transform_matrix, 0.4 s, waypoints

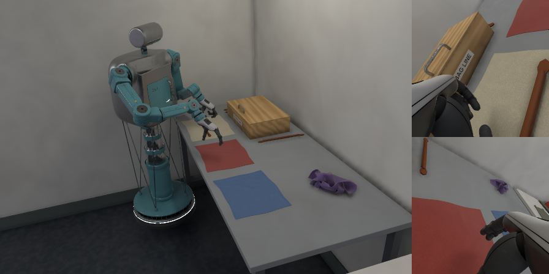R 559 -94 99, 0 0 -100, 100 0 0, 96, tips 15 -12 123, 21 106 124, 4 106 125. L 319 236 64, -9 3 -100, -93 -36 7, 17, tips 17 -24 106, 17 -69 108, 7 -44 74. Base. Camera 1529 -1486 963, -53 73 -44, 83 55 -8
right matrix: 0.000 1.000 -0.001 0.559 1.000 0.000 0.000 -0.094 0.000 -0.001 -1.000 0.099; gripper: 0.096; thumb: 0.015 -0.012 0.123; index: 0.021 0.106 0.124; middle: 0.004 0.106 0.125
left matrix: 0.356 -0.930 -0.089 0.319 -0.932 -0.360 0.035 0.236 -0.064 0.071 -0.995 0.064; gripper: 0.017; thumb: 0.017 -0.024 0.106; index: 0.017 -0.069 0.108; middle: 0.007 -0.044 0.074
base: 0.000 0.000 0.000

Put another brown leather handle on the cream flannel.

left matrix: -0.043 -0.959 -0.280 0.286 -0.998 0.030 0.051 0.388 -0.040 0.282 -0.959 0.060
